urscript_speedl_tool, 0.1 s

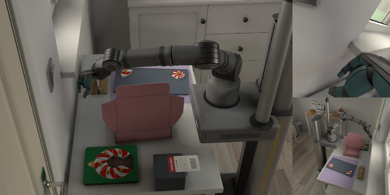R -245 930 1154, -28 93 -22, -61 0 79, 13, tips 13 21 105, 13 58 105, 5 36 62. Base. Camera 1200, 0 64 77, 100 1 0

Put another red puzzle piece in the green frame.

speedl(in_tool([-0.153, 0.162, 0.039, -0.15, 0.20, 0.45]), a=5)
rq_move(212)
set_thumb([0.000, 0.000, 0.000])
set_index([0.000, 0.000, 0.000])
set_middle([0.000, 0.000, 0.000])
set_base([0.000, 0.000, 0.00])
